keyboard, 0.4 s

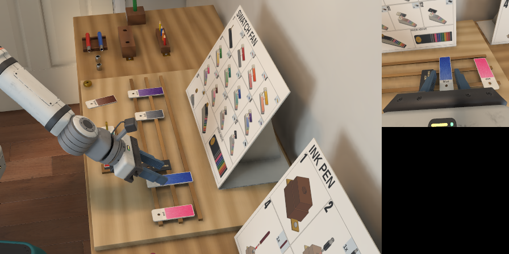R -73 949 1046, 77 62 15, 19 1 -98, 45. Camera 1003, 0 61 79, 100 0 0

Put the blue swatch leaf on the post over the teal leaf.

> f11 s1
